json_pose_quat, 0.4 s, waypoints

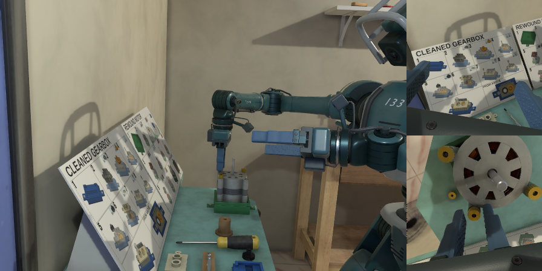R 493 -228 124, 0 0 -100, 27 96 0, 24. L 476 220 297, 89 -45 -7, -44 -81 -38, 110. Base. Camera 670 921 453, -10 -98 -20, -99 9 4
{"right": {"position": [0.493, -0.228, 0.124], "rotation": [0.001, -0.137, -0.991, -0.002], "gripper": 0.024}, "left": {"position": [0.476, 0.220, 0.297], "rotation": [0.026, 0.664, -0.307, 0.682], "gripper": 0.110}, "base": [0.000, 0.000, 0.000]}

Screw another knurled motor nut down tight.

{"right": {"position": [0.493, -0.227, 0.124], "rotation": [0.002, 0.220, -0.975, -0.002], "gripper": 0.008}}
